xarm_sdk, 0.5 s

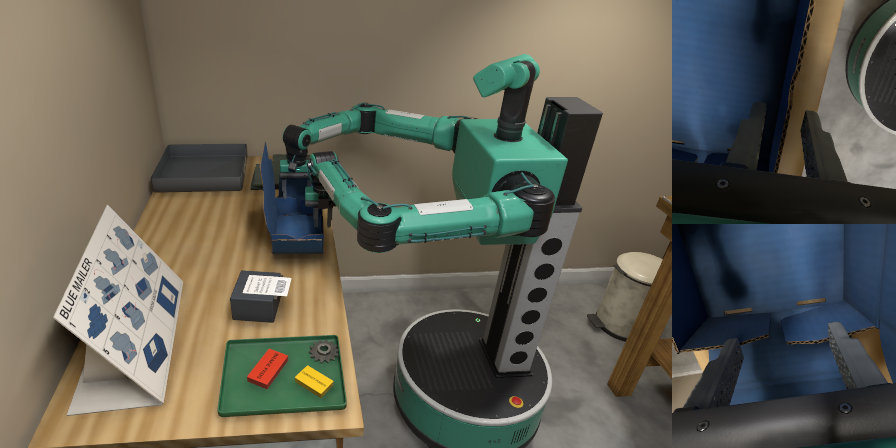R 664 -207 83, 2 0 -100, 100 2 2, 70. L 582 -50 61, 0 0 -100, -100 3 0, 30. Base. Camera 662 1304 880, -8 -85 -52, -100 8 2
right.set_servo_cartesian([663.8, -207.1, 83.3, 178.7, 0.1, 91.3])
right.set_gripper_position(545)
left.set_servo_cartesian([582.2, -50.1, 61.1, -179.7, -0.3, -91.5])
left.set_gripper_position(231)
base.move(0.0, 0.0, 0.0)

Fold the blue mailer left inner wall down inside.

right.set_servo_cartesian([664.8, -207.0, 71.0, 180.1, 0.0, 91.5])
right.set_gripper_position(550)
left.set_servo_cartesian([607.1, 11.4, 143.1, -183.0, -13.4, -66.8])
left.set_gripper_position(339)
base.move(0.1, 0.1, 0.0)
